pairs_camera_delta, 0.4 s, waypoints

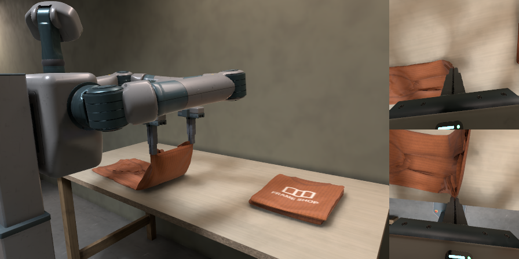R -173 92 1166, 2 98 20, 75 12 -65, 3. L -15 55 1336, 2 98 20, 75 12 -65, 2. Base. Camera 503, -3 -98 -19

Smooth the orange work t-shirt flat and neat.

R: position x=-31 y=-23 z=+22 rotation rx=-0.3 ry=+0.6 rz=-0.3 grip=-3 | L: position x=-29 y=-23 z=+22 rotation rx=-0.6 ry=+0.6 rz=+0.0 grip=-2 | base forward=+0 left=+0 turn_left=+0.0
